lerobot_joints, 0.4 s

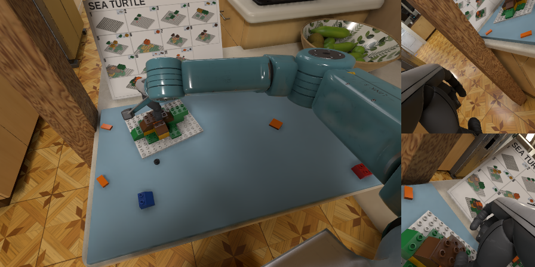R joints 90 27 -84 101 34 -76 73, 619 -63 76, 14 1 -99, 98 10 14, 27, tips 16 18 107, 17 76 107, 7 44 72. L joints 98 101 -83 129 90 -53 3, 430 381 136, 0 0 -100, -91 42 0, 26, tips 16 -18 106, 16 -76 108, 6 -44 74. Torso joints 172. Base. Head -24 52. Camera 198 -31 472, 56 -25 -79, -41 -91 0
{"right_j1.pos": 89.9, "right_j2.pos": 26.7, "right_j3.pos": -84.1, "right_j4.pos": 101.2, "right_j5.pos": 34.0, "right_j6.pos": -75.7, "right_j7.pos": 72.5, "right_grip.pos": 28, "right_thumb_x.pos": 15.7, "right_thumb_y.pos": 18.1, "right_thumb_z.pos": 106.7, "right_index_x.pos": 16.7, "right_index_y.pos": 75.6, "right_index_z.pos": 107.3, "right_middle_x.pos": 6.6, "right_middle_y.pos": 43.8, "right_middle_z.pos": 72.4, "left_j1.pos": 98.2, "left_j2.pos": 101.3, "left_j3.pos": -82.7, "left_j4.pos": 128.6, "left_j5.pos": 89.7, "left_j6.pos": -52.7, "left_j7.pos": 3.1, "left_grip.pos": 27, "left_thumb_x.pos": 16.1, "left_thumb_y.pos": -18.5, "left_thumb_z.pos": 106.0, "left_index_x.pos": 16.2, "left_index_y.pos": -75.6, "left_index_z.pos": 107.7, "left_middle_x.pos": 6.4, "left_middle_y.pos": -43.8, "left_middle_z.pos": 74.4, "t1.pos": 172.3, "forward.pos": 0.0, "left.pos": 0.0, "turn_left.pos": 0.0, "pan.pos": -24.0, "tilt.pos": 52.1}

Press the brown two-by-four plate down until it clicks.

{"right_j1.pos": 88.0, "right_j2.pos": 26.7, "right_j3.pos": -85.1, "right_j4.pos": 100.8, "right_j5.pos": 31.4, "right_j6.pos": -74.6, "right_j7.pos": 73.1, "right_grip.pos": 27, "right_thumb_x.pos": 15.8, "right_thumb_y.pos": 17.6, "right_thumb_z.pos": 106.5, "right_index_x.pos": 16.8, "right_index_y.pos": 75.5, "right_index_z.pos": 107.7, "right_middle_x.pos": 6.6, "right_middle_y.pos": 43.5, "right_middle_z.pos": 73.8, "left_j1.pos": 98.2, "left_j2.pos": 101.0, "left_j3.pos": -82.7, "left_j4.pos": 128.3, "left_j5.pos": 89.7, "left_j6.pos": -52.7, "left_j7.pos": 3.2, "left_grip.pos": 28, "left_thumb_x.pos": 16.0, "left_thumb_y.pos": -18.4, "left_thumb_z.pos": 106.0, "left_index_x.pos": 16.2, "left_index_y.pos": -75.7, "left_index_z.pos": 107.7, "left_middle_x.pos": 6.4, "left_middle_y.pos": -43.5, "left_middle_z.pos": 74.0, "t1.pos": 171.9, "forward.pos": 0.2, "left.pos": 0.0, "turn_left.pos": 0.0, "pan.pos": -24.0, "tilt.pos": 52.1}
